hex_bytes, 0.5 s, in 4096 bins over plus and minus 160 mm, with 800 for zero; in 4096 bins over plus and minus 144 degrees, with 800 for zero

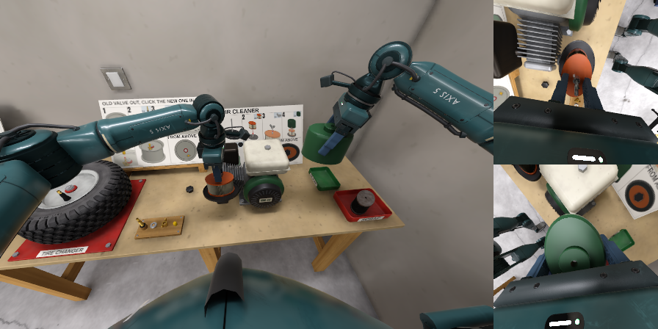R 219 264 392, -29 95 9, 32 1 95, 83. L -89 370 367, 0 100 1, 3 1 -100, 28. Base. Head -5 42. Camera 591, 0 67 74, 100 0 0

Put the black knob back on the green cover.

8008008008008008005947057BF4FC80180079C876800800800800800
